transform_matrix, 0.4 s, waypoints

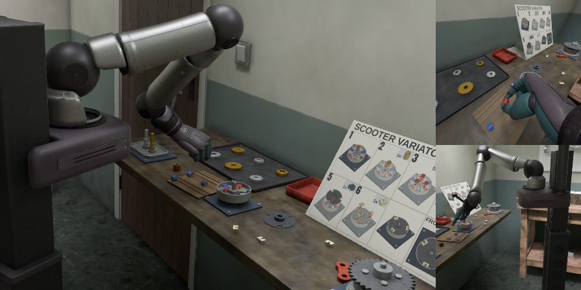R 538 -3 96, 52 11 -85, 19 -98 0, 2, tips 16 34 124, 16 57 125, 7 44 64, -10 41 57, -21 41 51. Base. Camera -610 -820 624, 79 52 -33, 57 -82 7
matrix: 0.830 0.191 0.523 0.538 0.159 -0.982 0.105 -0.003 0.534 -0.004 -0.846 0.096; gripper: 0.002; thumb: 0.016 0.034 0.124; index: 0.016 0.057 0.125; middle: 0.007 0.044 0.064; ring: -0.010 0.041 0.057; little: -0.021 0.041 0.051
base: 0.000 0.000 0.000

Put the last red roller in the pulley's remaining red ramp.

matrix: 0.785 0.495 0.373 0.507 0.448 -0.869 0.211 -0.053 0.429 0.001 -0.903 0.110; gripper: 0.000; thumb: 0.017 0.045 0.121; index: 0.018 0.047 0.122; middle: 0.007 0.045 0.063; ring: -0.011 0.042 0.056
